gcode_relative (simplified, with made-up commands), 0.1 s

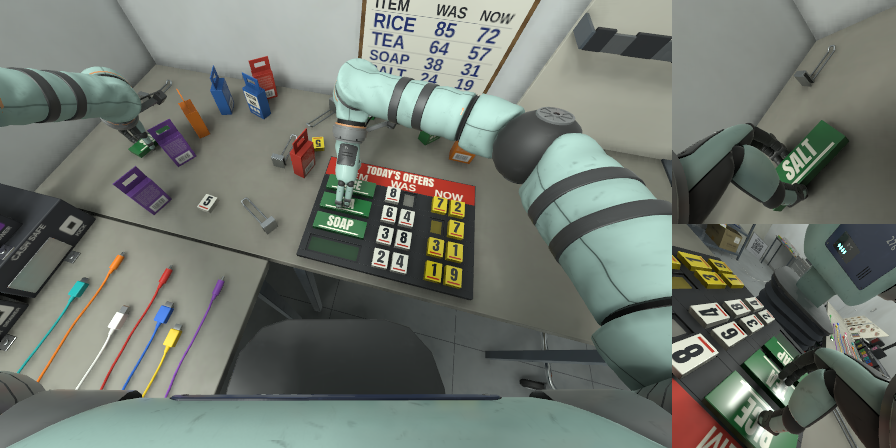R 453 -25 35, -3 0 -100, -97 24 2, 45, tips 14 11 104, 18 68 106, 4 69 105. L 620 492 15, 0 0 -100, -50 -86 0, 32, tips 13 -14 104, 17 -59 105, 4 -59 105. Base. Head 0 54. Camera 139 2 503, 45 0 -89, 0 -100 0

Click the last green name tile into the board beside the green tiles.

T1 G91 G1 X1.7 Y0.3 Z7.7 A0.0 B0.2 C-0.8 S57.4
T1 M100 (thumb) -0.3 -1.3 0.3
T2 G91 G1 X-0.7 Y-1.8 Z17.0 A0.0 B0.0 C0.0 S17.5
